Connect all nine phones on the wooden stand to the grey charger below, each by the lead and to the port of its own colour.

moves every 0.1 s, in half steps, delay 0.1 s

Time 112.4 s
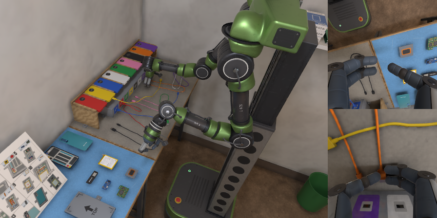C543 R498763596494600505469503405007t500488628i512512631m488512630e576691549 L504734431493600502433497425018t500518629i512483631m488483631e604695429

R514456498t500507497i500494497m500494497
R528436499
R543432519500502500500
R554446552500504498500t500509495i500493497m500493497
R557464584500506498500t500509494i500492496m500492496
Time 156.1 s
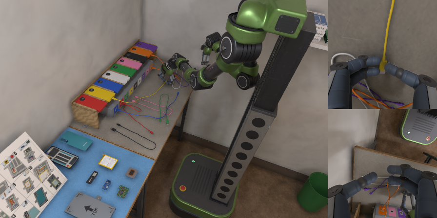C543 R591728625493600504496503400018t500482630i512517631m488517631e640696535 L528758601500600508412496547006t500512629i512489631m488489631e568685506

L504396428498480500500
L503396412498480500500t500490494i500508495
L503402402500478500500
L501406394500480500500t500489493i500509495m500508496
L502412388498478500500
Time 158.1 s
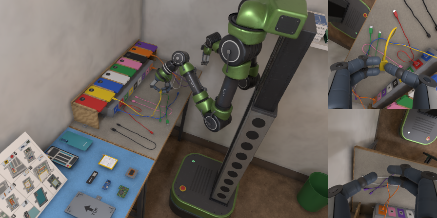C543 R591728625493600504496503400018t500482630i512517631m488517631e640696535 L514711508495600506402497479006t500512629i512489631m488489631e585700455

L448498370498456500500t500481485i500515490m500515491
L448500374498454500500
L448502380498456502500
L451502394498458502500t500480484i500517489
L459504411498464502500
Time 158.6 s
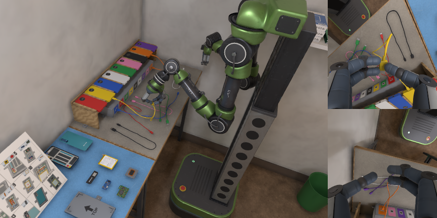C543 R591728625493600504496503400018t500482630i512517631m488517631e640696535 L503711483494600505413497450006t500512629i512489631m488489631e587700455

L470502435498474500500
L483502463
L493500484
hold
hold
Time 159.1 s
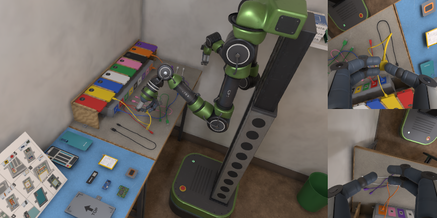C543 R591728625493600504496503400018t500482630i512517631m488517631e640696535 L498711472494600503421497438006t500512629i512489631m488489631e585700456

L502498500500500502500
hold
hold
hold
hold
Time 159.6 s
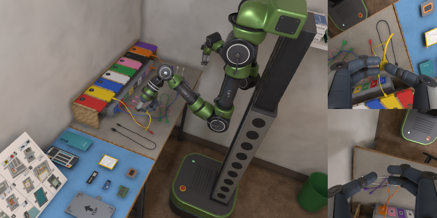C543 R591728625493600504496503400018t500482630i512517631m488517631e640696535 L498711472493600503421496438006t500512629i512489631m488489631e586700456

hold
hold
hold
hold
hold
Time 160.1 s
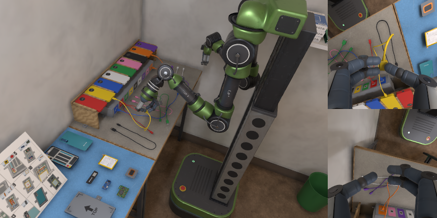C543 R591728625493600504496503400018t500482630i512517631m488517631e640696535 L498711472493600503421496438006t500512629i512489631m488489631e586700456

hold
hold
hold
hold
hold
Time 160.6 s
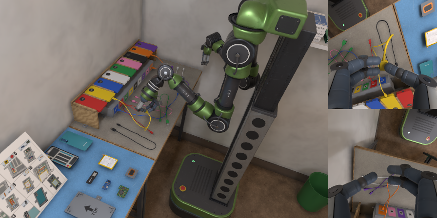C543 R591728625493600504496503400018t500482630i512517631m488517631e640696535 L498711472493600503421496438006t500512629i512489631m488489631e586700456

hold
hold
hold
hold
hold
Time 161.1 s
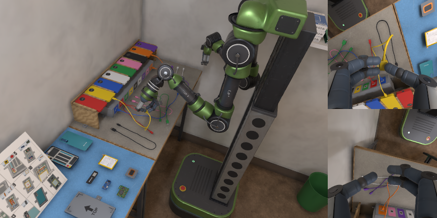C543 R591728625493600504496503400018t500482630i512517631m488517631e640696535 L498711472493600503421496438006t500512629i512489631m488489631e586700456

R488488508500510500500
R473476515500522500500
R457472527500534500500
R447478534500542500500
R439484538500548500500
R435488540500550500500
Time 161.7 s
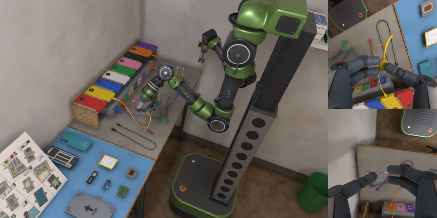C543 R584725630493600505477503403018t500482630i512517631m488517631e634699548 L498711472493600503421496438006t500512629i512489631m488489631e586700456

R433492540502550500500
R433494540502550502500
R431494542504550502500
R431496542506550504500
R427498544508550506500
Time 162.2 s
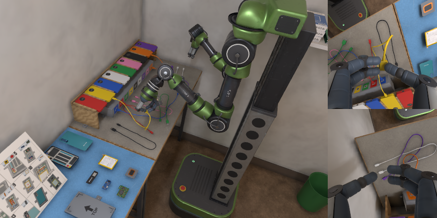C543 R570723638495600508444504417018t500482630i512517631m488517631e619700564 L498711473493600503421496438006t500512629i512489631m488489631e586700456

R424500546510550508500
R422504548510548510500
R420508547512548512500
R422514548510546514500
R424524546507546516500
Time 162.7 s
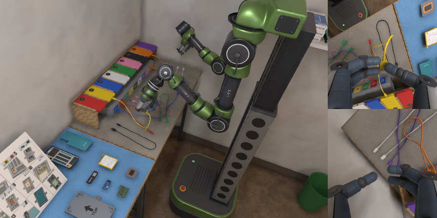C543 R554724648493598517419505442018t500482630i512517631m488517631e604697576 L498711473493600503421496438006t500512629i512489631m488489631e586700456

R431542542501546516500
R439562538498546514500
R457586527490542504500
R475606517482536493500
R492616508478530487500
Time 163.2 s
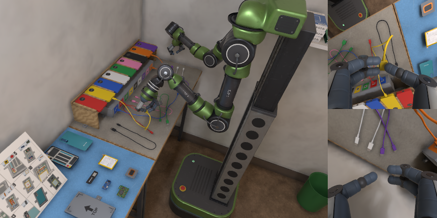C543 R541736656492598518405498470018t500482630i512517631m488517631e593691586 L498711473493600503421496438006t500512629i512489631m488489631e586700456

R498616502479524483500
R502600498484516487500
R502580496
R504550496
hold
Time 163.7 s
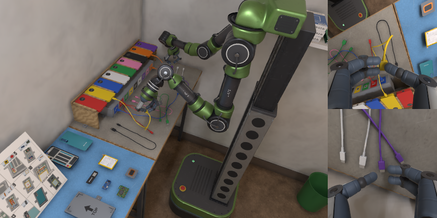C543 R540758657503600507401504483018t500482630i512517631m488517631e585685594 L498711473493600503421496438006t500512629i512489631m488489631e586700456

hold
hold
hold
R502506498 L500500498t500479483
R504512496502498500500
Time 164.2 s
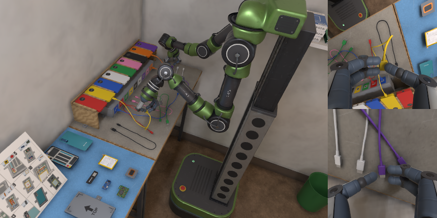C543 R540760657502600507401503483018t500482630i512517631m488517631e585685594 L498711473493600503421496438006t500512629i512489631m488489631e586700456

R504516496
R504516496
R502510498
hold
hold
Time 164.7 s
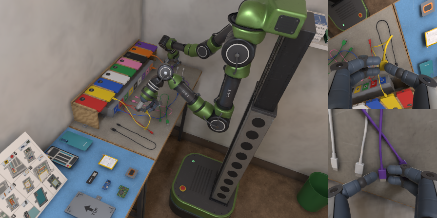C543 R540763656502600508402504483018t500482630i512517631m488517631e585685594 L498711472493600503421496438006t500512629i512489631m488489631e586700456

Rt500504500i500496500m500496500
Rt500505500i500495500m500495500
Rt500505500i500495500m500495500
Rt500501500i500499500m500495500
R502500498t500504497i500497498m500497498
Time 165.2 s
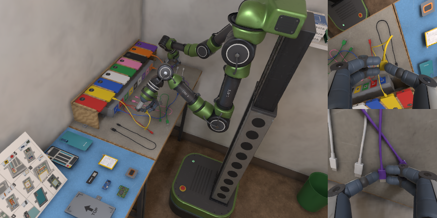C543 R540763656502600508402504483011t500485630i512514631m488513631e585685594 L498711472493600503421496438006t500512629i512489631m488489631e586700456

hold
Rt500505497i500497498m500497498
Ri500497499
hold
hold
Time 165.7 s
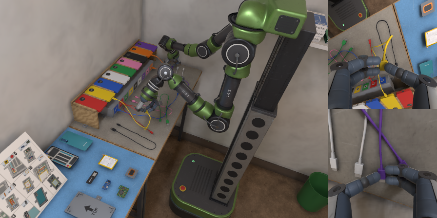C543 R540763656502600508402504483007t500488628i512513630m488512630e585684594 L498711472493600503421496438006t500512629i512489631m488489631e586700456

Rt500503499i500497499m500497499
hold
Rt500504498i500496498m500496498
hold
Rt500505498i500495498m500495498
hold
Rt500506497i500494497m500494497
hold
Rt500507496m500493496
hold
Rt500508495i500493496
hold
Rt500509495i500492496m500492496
hold
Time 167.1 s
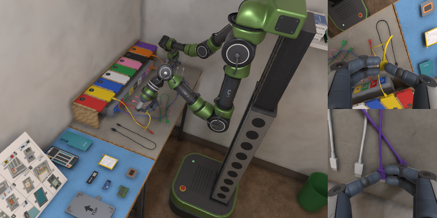C543 R540763656502600508402504483007t500488628i512513630m488512631e585684594 L498711472493600503421496438006t500512629i512489631m488489631e586700456

Rt500510494i500491495m500491495
hold
Rt500511494i500490495m500490495
hold
Rt500512492m500489494
hold
Rt500513492i500489494 Lt500479482m500515492
Rt500513491m500488493
hold
Rt500514491i500488493m500487493
